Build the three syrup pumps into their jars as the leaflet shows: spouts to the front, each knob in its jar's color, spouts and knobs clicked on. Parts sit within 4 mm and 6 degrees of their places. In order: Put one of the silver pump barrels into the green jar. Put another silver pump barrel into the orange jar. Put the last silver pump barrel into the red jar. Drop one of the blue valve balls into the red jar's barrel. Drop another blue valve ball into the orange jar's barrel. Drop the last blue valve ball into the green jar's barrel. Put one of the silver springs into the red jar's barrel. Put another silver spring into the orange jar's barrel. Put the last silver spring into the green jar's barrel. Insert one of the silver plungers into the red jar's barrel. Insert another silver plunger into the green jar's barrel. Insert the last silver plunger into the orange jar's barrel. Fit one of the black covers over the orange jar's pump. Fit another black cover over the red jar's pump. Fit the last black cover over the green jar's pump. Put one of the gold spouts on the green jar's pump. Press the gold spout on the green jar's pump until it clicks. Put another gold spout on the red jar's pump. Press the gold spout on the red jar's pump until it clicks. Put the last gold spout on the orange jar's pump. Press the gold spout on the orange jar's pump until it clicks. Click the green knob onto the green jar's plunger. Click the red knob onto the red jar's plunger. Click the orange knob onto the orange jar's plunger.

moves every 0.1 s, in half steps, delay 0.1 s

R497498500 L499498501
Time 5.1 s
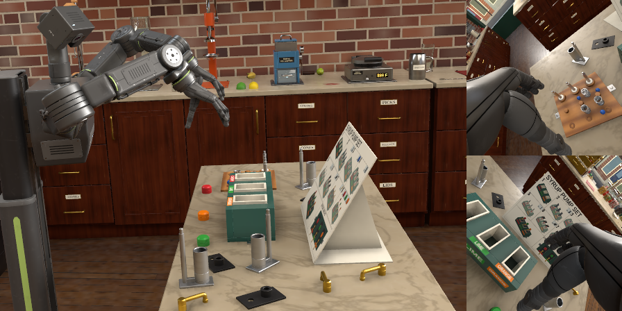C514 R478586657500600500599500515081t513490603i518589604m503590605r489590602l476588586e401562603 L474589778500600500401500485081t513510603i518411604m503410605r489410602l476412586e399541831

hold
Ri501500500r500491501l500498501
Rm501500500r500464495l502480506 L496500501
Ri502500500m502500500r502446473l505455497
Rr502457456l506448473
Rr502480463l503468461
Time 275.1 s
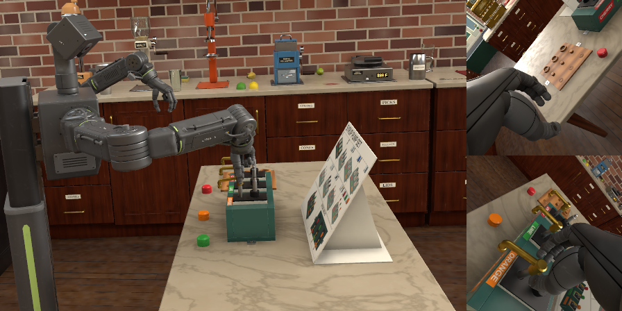C514 R498625658503600501500499600027t512520605i520559606m505558606r492534553l482534548e435587598 L431603815500600500404500526033t512483605i520438605m505438605r492466555l482467550e344591838

Rr500500502l501499502
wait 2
R499484499500500503500
R499470501499500504500
R498464510497500506500
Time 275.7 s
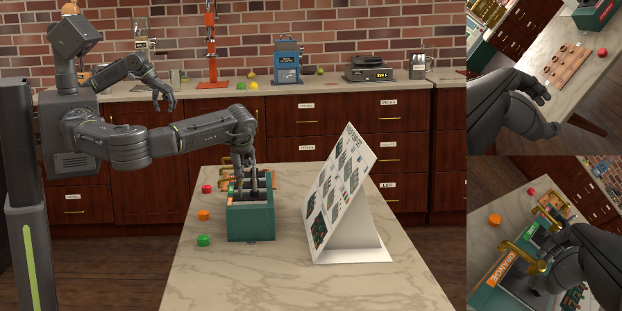C514 R498624658503600501500499600027t512520605i520559606m505558606r492534555l482533550e435586598 L431603815500600500404500526033t512483605i520438605m505438605r492466555l482467550e344591838

R498468521497500506500
R499480528
R498490530
R497498523
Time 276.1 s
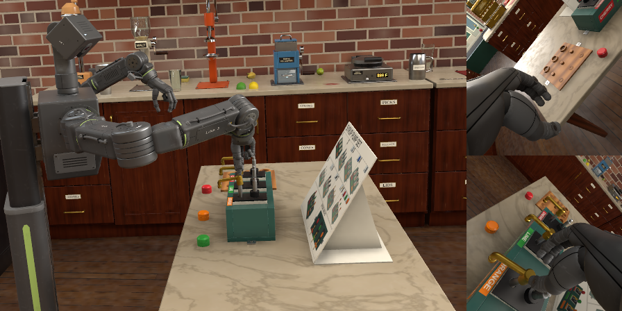C514 R498619662500600500500500600027t512520605i520559606m505558606r492534555l482533550e439585601 L431603815500600500404500526033t512483605i520438605m505438605r492466555l482467550e344591838

hold
hold
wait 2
R500504500
R500508500
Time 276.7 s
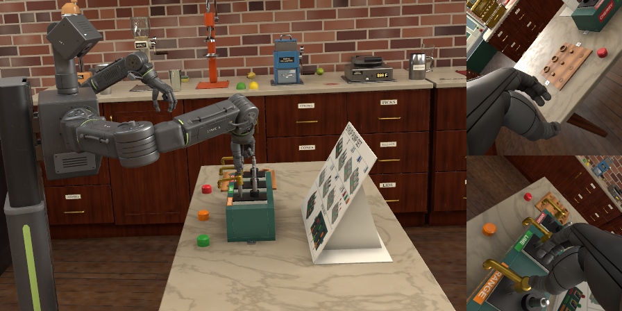C514 R498619664500600500500500600027t512520605i520559606m505558606r492534555l482533550e439585601 L431603815500600500404500526033t512483605i520438605m505438605r492466555l482467550e344591838

R503512500
R503514500
R503516500
R501518499
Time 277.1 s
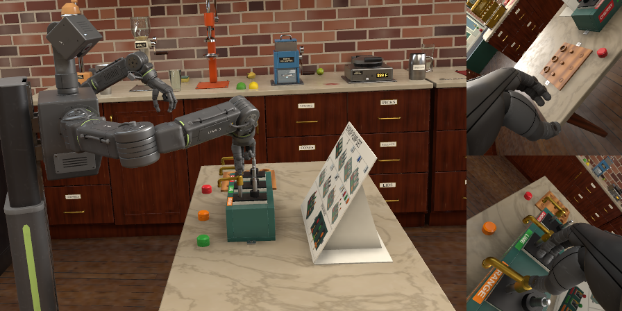C514 R499621664500600500500500600027t512520605i520559606m505558606r492534555l482533550e439585601 L431603815501600500404500526033t512483605i520438605m505438605r492466555l482467550e344591838

R501518499
hold
hold
Rt500501500
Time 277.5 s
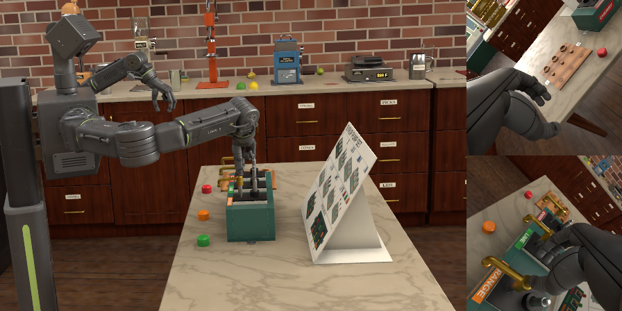C514 R499621664500600499500501600027t513520604i520559606m505558606r492534555l482533550e440585602 L431603815501600500404501526033t512483605i520438605m505438605r492466555l482467550e344591838

R500516497503500500500
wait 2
R499504499
R499494499t500501501
R500484500
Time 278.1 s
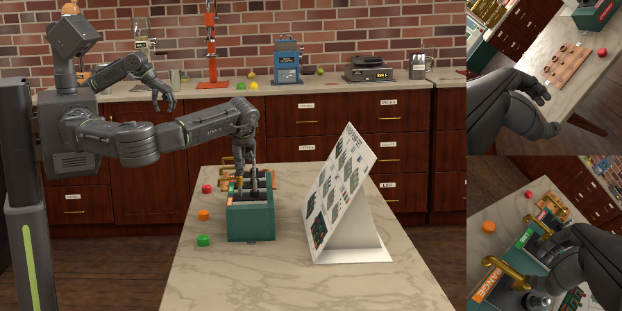C514 R499621664500600499500501600026t512520604i520559606m505558606r492534555l482533550e440586602 L431603815501600500404501526033t512483605i520438605m505438605r492466555l482467550e344591838

R499478499
R496478499
R496486499
Rt500499500
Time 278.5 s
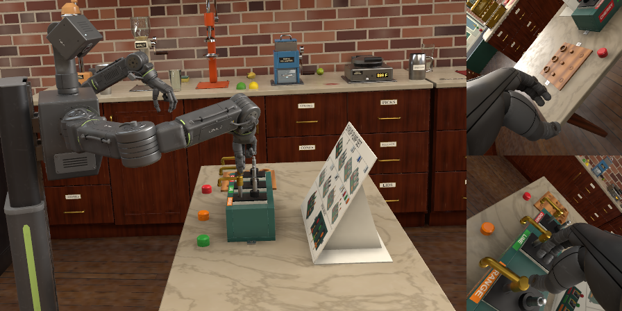C514 R499619664500600500500500600026t513521605i520559606m505558606r492534555l482533550e440585602 L431603815500600500404500526033t512483605i520438605m505438605r492466555l482467550e344591838

hold
hold
hold
R482496487500502500500t500496500i500504500m500504500
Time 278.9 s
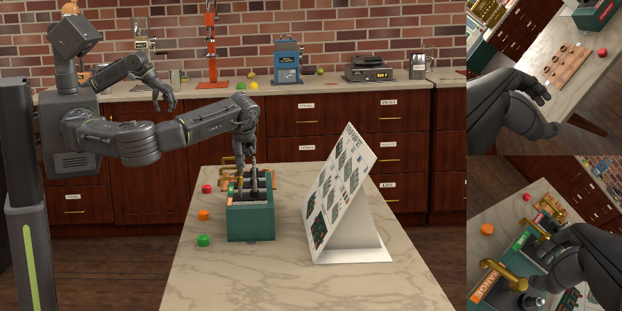C514 R499618664500600500500500600026t513520605i520559606m505558606r492534555l482533550e440585602 L431603815500600500404500526033t512483605i520438605m505438605r492466555l482467550e344591838

R465492470500506500500t500491500i500509500m500510500
R440488447500512500500t500490499i500509499m500510499
R419484428500518500500
R405486416500520500500m500503500
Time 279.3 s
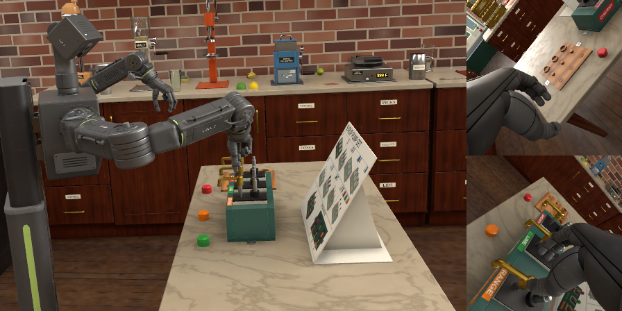C514 R495617660500600500503500600041t512513605i520566606m505566606r492534555l482533550e435585598 L431603815500600500404500526033t512483605i520438605m505438605r492466555l482467550e344591838

R403492413500520500500t500499500
R410514421499518501500
R425540434500516503500e395522468 Le499498499
R447566454500512503500
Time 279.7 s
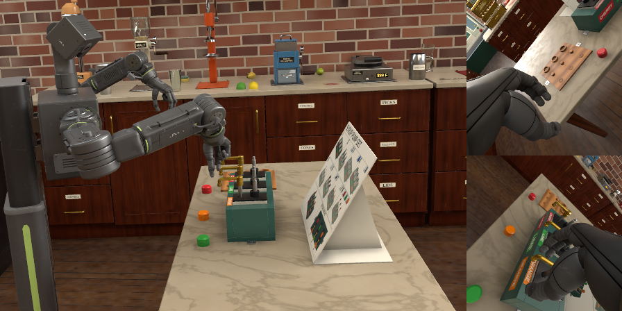C514 R479616646501600500515500599047t512509604i520569605m505569605r492534555l482533550e415588589 L431603815500600500404500526033t512483605i520438605m505438605r492466555l482467550e344591838

R468582473
R483588486
R492590494
R496590499
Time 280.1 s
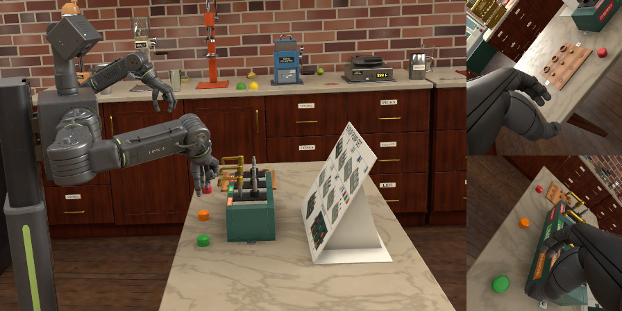C514 R473628640500600500520500598047t512509604i520569605m505569606r492534555l482533550e404590586 L431603815500600500404500526033t512483605i520438605m505438605r492466555l482467550e344591838

R497588500
R497578500
R497562500
R497538500
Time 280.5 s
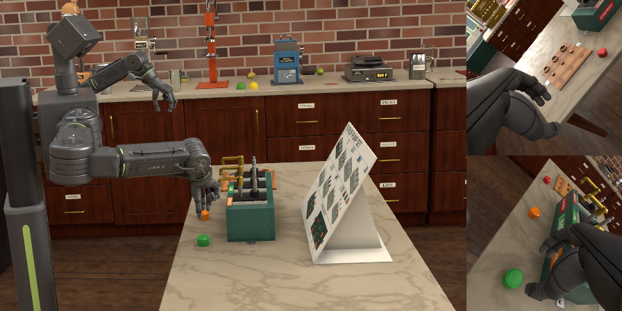C514 R472643640499600500520500598047t512509604i520569605m505569606r492534555l482533550e404590586 L431603815500600500404500526033t512483605i520438605m505438605r492466555l482467550e344591838

R497518500
hold
hold
R499500499
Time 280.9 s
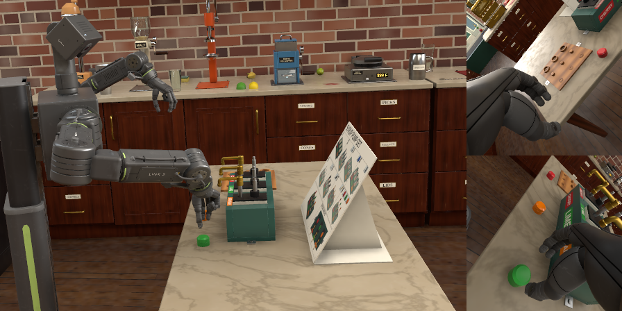C514 R472648640500600500520500598047t512509604i520569605m505569606r492534555l482533550e405590586 L431603815500600500404500526033t512483605i520438605m505438605r492466555l482467550e344591838

hold
R499508499
R497522500
R497540500
R497556500
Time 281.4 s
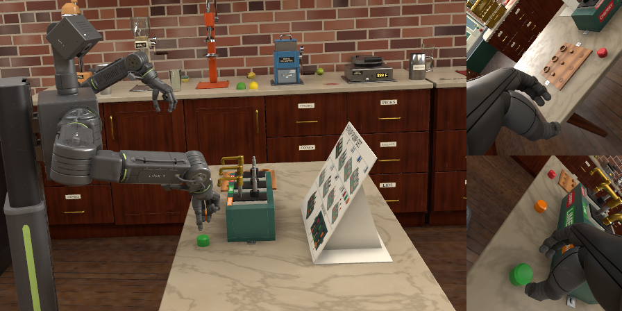C514 R472650640500600500520500598047t512509604i520569605m505569606r492534555l482533550e405590586 L431603815500600500404500526033t512483605i520438605m505438605r492466555l482467550e344591838

R496562499499500499500
R497554500
R497540500
hold
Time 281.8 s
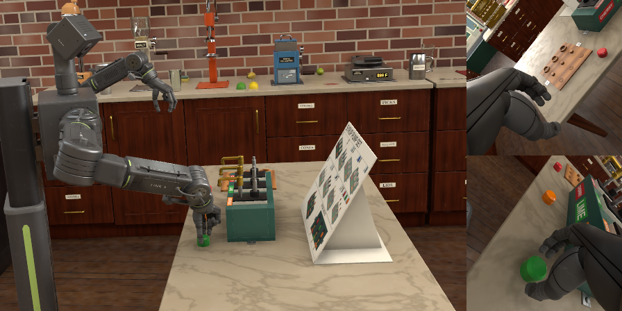C514 R472660640500600500520500598047t512509604i520569605m505569606r492534555l482533550e408590587 L431603815500600500404500526033t512483605i520438605m505438605r492466555l482467550e344591838

R497508500
hold
hold
hold
Rt500503500i500497500m500497499
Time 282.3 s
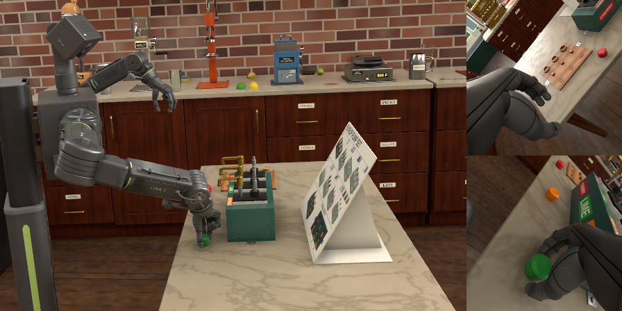C514 R472662640500600500520500598047t512509604i520569605m505569606r492534555l482533550e409590587 L431603815500600500404500526033t512483605i520438605m505438605r492466555l482467550e344591838

Rt500506500i500495500m500495499
Rm500495500
Rt500505500i500496500m500496500
Rt500504500i500496500m500496500
Rt500504500i500496500m500495500
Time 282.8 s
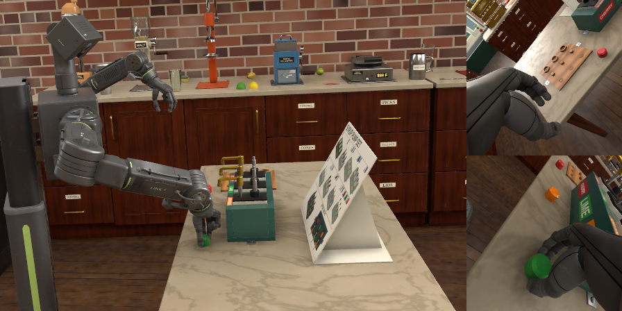C514 R472662640500600500520500598036t513515604i520564605m505564605r492534555l482533550e409590587 L431603815500600500404500526033t512483605i520438605m505438605r492466555l482467550e344591838

Rt500504500i500496500
Rt500504500i500496500m500496500
Rt500501500i500501500m500499500
Rt501506499i500499500m500498499
Rt501510498i500496500m500496499r500500497l500500498
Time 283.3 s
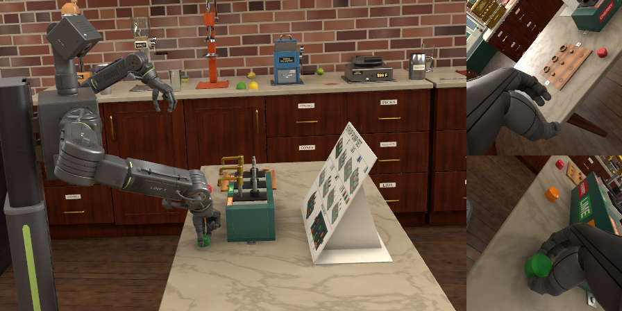C514 R472662640500600500520500598030t512517605i520560605m505560605r492534555l482533550e409590587 L431603815500600500404500526033t512483605i520438605m505438605r492466555l482467550e344591838

Rt501510498i500495499
Rt500507498i500496499m500497499
Rt500508499i499495499m500495499r499500498l501500498
Rr499500498
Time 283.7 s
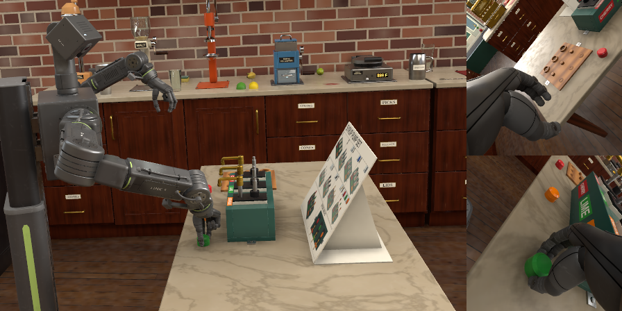C514 R472662640500600500520500598029t513519604i520560605m505560605r492534552l482533548e409590587 L431603815500600500404500526033t512483605i520438605m505438605r492466555l482467550e344591838

Rr500500498l500500498
hold
Rt501509498m500496499r500500498l500500498
hold
R499488499
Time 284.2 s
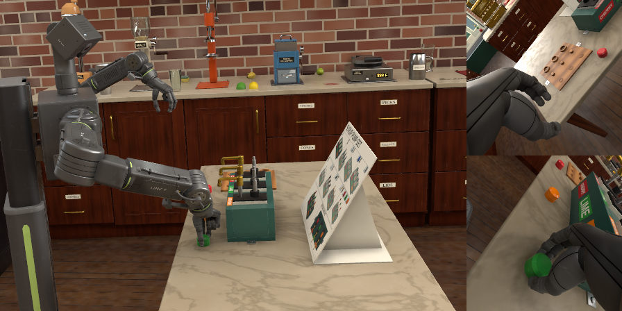C514 R472662640500600500520500598029t512518605i520560605m505559605r492534550l482533545e409590587 L431603815500600500404500526033t512483605i520438605m505438605r492466555l482467550e344591838

R499470499
R499440499r500501499l500501499e479504498
R499410501
R499384501
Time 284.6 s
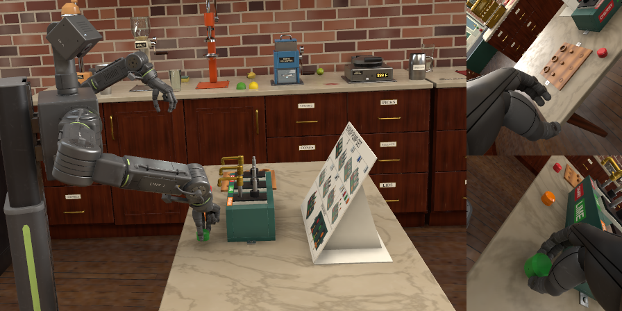C514 R472656640500600500520500598029t513519604i520560605m505559605r492534548l482534544e407590587 L431603815500600500404500526033t512483605i520438605m505438605r492466555l482467550e344591838

R497370500t501510498r500501499l500501499
R501364501t501511498i500495499m500495498
R504364507t501513497i499494499m500494498
R517374523r500501499
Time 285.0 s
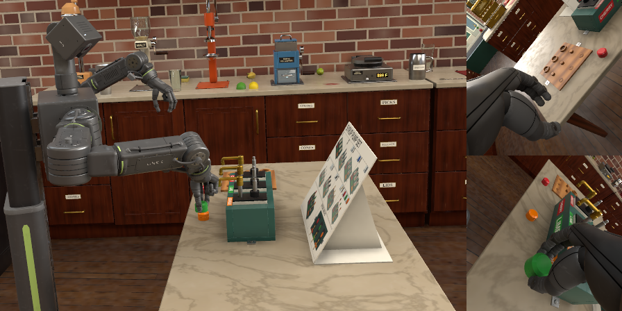C514 R472635640501600500520500598028t513519604i520560605m505559605r492535547l482535543e403590586 L431603815500600500404500526033t512483605i520438605m505438605r492466555l482467550e344591838

R535390544
R555416569501500501500
R572444589
R580468600
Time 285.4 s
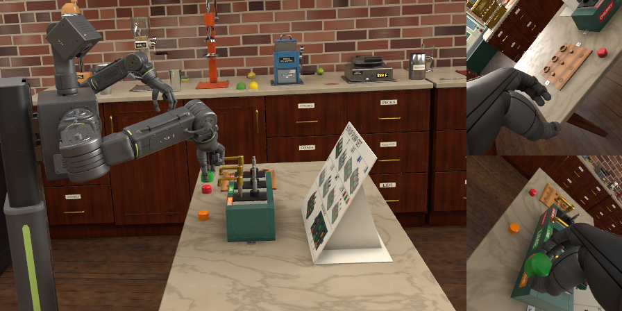C514 R479618648500600500520500598028t513519604i520560605m505559605r492536547l482535543e412588588 L431603815501600500404500526033t512483605i520438605m505438605r492466555l482467550e344591838

R583482606e615480556
R584488608e611474563
R586490606e608476571
R584490605e599476577
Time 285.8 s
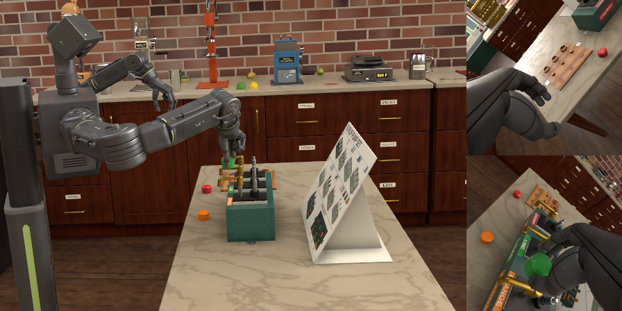C514 R493615665499600500520500598028t513519604i520560605m505559605r492536547l482535543e431585596 L431603815500600500404500526033t512483605i520438605m505438605r492466555l482467550e344591838

R580492600e593484582
R569492589
R554494570
R536496546
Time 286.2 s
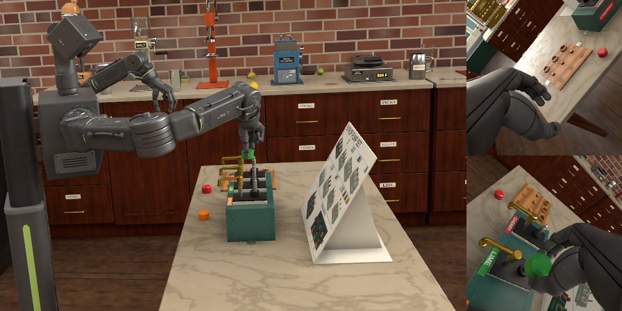C514 R506613681499600500520501598028t513519604i520560605m505559605r492536547l482535543e447582609 L431603815500600500404500526033t512483605i520438605m505438605r492466555l482467550e344591838

hold
R505498509
Rt500508499i500495499m500496499
hold
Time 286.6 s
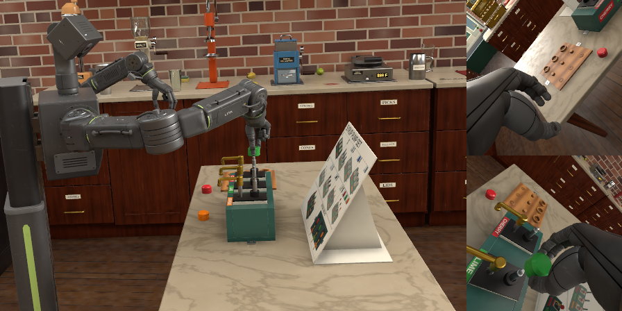C514 R510613685500600500520500598028t513519604i520560605m505559605r492536547l482535543e452581614 L431603815501600500404500526033t512483605i520438605m505438605r492466555l482467550e344591838

hold
R499502499
R497506500
R497512500
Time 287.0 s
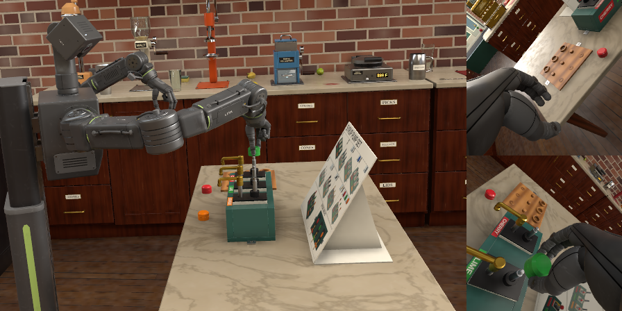C514 R510613685500600500520500598029t512518605i520560605m505559605r492536547l482535543e452581614 L431603815500600500404500526033t512483605i520438605m505438605r492466555l482467550e344591838

R497514500
R497514500501500501500
R497514500
R497512500
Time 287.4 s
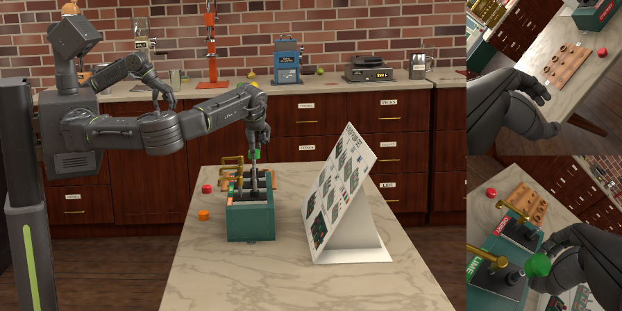C514 R509616686500600500520500598029t512518605i520560605m505559605r492536547l482535543e452582614 L431603815500600500404500526033t512483605i520438605m505438605r492466555l482467550e344591838

R497514500
R497514500
R497514500
R499514499
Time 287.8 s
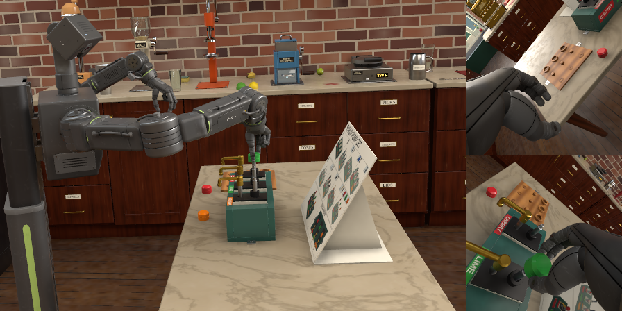C514 R509618686499600501520500598029t512518605i520560605m505559605r492536547l482535543e452583614 L431603815500600500404500526033t512483605i520438605m505438605r492466555l482467550e344591838

R500512500501500501500
R499512501t502509498i499496499r500500501
R499514501
R497514500
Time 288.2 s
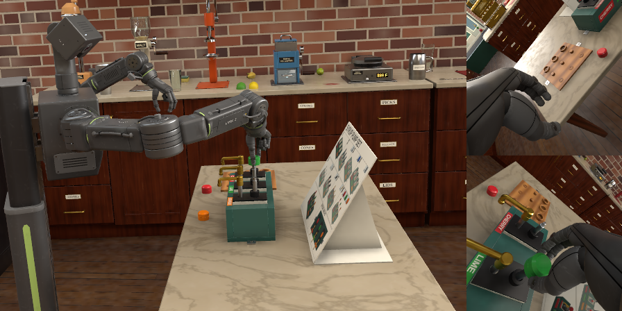C514 R509620686499600501520499598028t513519605i520560605m505559605r492536547l482535543e452584614 L431603815500600500404500526033t512483605i520438605m505438605r492466555l482467550e344591838

R499514499
R499512499
hold
hold
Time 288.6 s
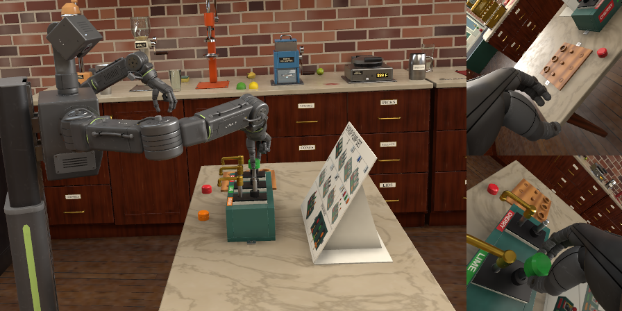C514 R510623686498600501520499598028t514519605i520560605m505559605r492536548l482535543e452585614 L431603815500600500404500526033t512483605i520438605m505438605r492466555l482467550e344591838

Rt499509498
hold
hold
Rt501511498i500494499m500495499l500500501
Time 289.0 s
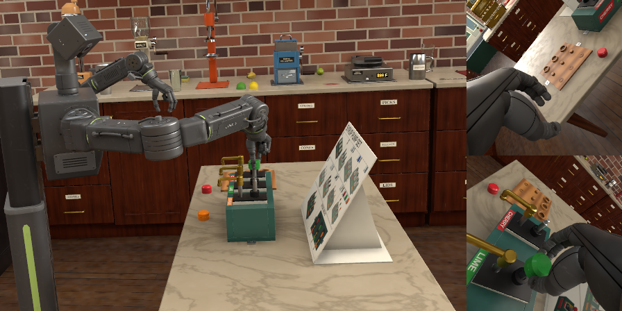C514 R510623686498600501520499598028t513519604i520560605m505559605r492536548l482535543e452585614 L431603815500600500404500526033t512483605i520438605m505438605r492466555l482467550e344591838

R497500497t502519495i499490498m499491497
R497502494t502525492i499487497m499488496
R497506491
R497510491t502525491i498486496m500488495l501500499
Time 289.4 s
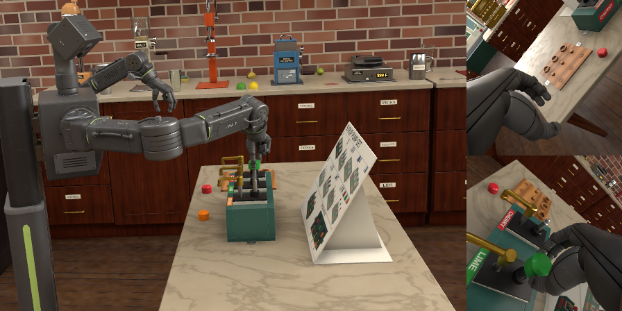C514 R509623686499600501520499598027t513520604i520560605m505558605r492536548l481535544e452585614 L431603815500600500404500526033t512483605i520438605m505438605r492466555l482467550e344591838

R499514493t503525492r499500499
R499520496499500499500t503528490i498484495m500486494
R499524496t504531488i498483495m500485494
Rt504534485i498481494m500484493
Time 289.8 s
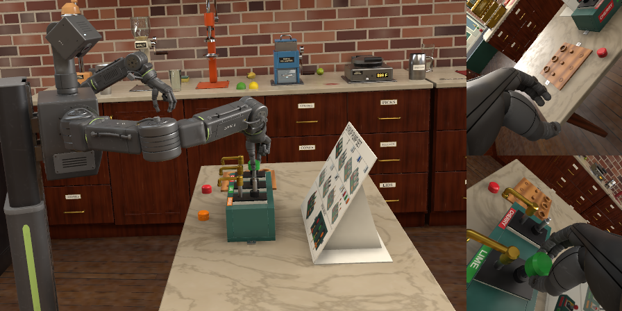C514 R509624685499600501520499598026t512520604i520559605m505558604r491536547l482535543e452586613 L431603815501600500404501526033t512483605i520438605m505438605r492466555l482467550e344591838

hold
Ri497482495
Rm499483494
hold
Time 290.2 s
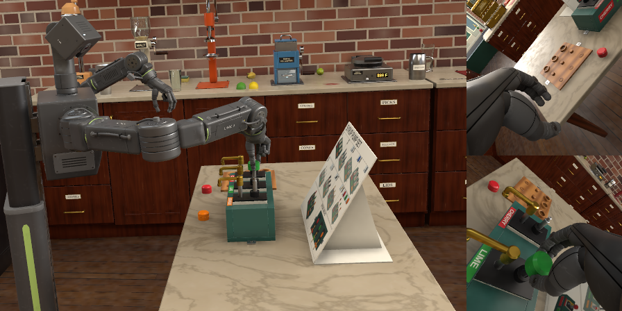C514 R509624685500600501520499598026t513521604i521560605m506559604r491536547l482535543e452586613 L431603815501600500404501526033t512483605i520438605m505438605r492466555l482467550e344591838

hold
R500512494
R500506494
R500502494
R500498494
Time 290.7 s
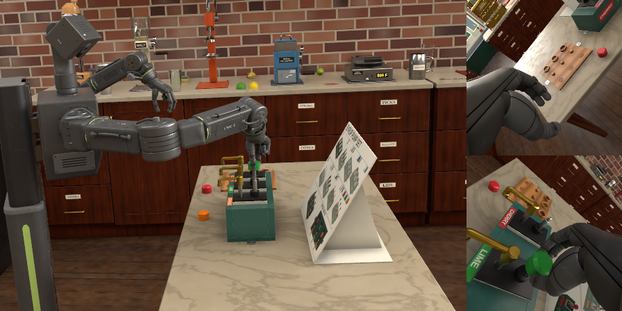C514 R509624685500600501520499598025t512522604i521560605m505559605r491536547l482535543e451586613 L431603815501600500404501526033t512483605i520438605m505438605r492466555l482467550e344591838

R499498496e501494501
Re501494501
hold
hold
